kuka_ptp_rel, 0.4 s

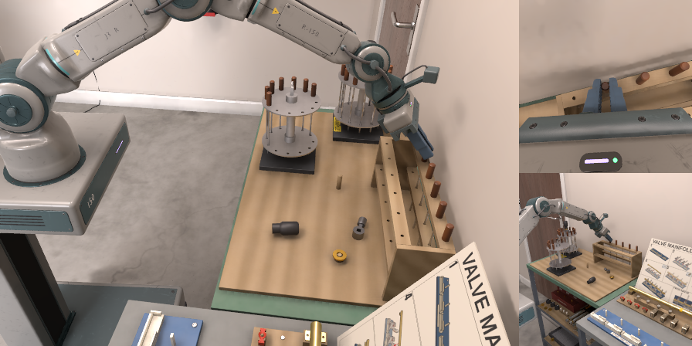R joints -12 56 -16 62 -4 25 26, 859 14 180, 62 -17 -76, -26 -96 0, 11. Torso joints 541. Camera 553 -733 691, -4 79 -61, 100 5 0

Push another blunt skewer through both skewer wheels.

PTP_REL {A1 0.25, A2 -1.82, A3 0.36, A4 -0.98, A5 -0.02, A6 2.64, A7 -0.76}
GRIP(0.0)
